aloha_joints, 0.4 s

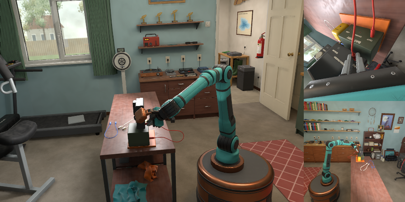R joints -40 9 96 -54 82 41, 693 303 151, 51 -62 -59, 4 71 -71, 11. Base. Camera 769 1656 734, -7 -95 -31, -99 9 -5
[-0.706, 0.153, 1.670, -0.948, 1.434, 0.716, 0.10, 0.000, 0.000, 0.000]

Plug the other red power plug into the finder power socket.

[-0.706, 0.150, 1.672, -0.948, 1.435, 0.714, 0.25, 0.000, 0.000, -0.001]
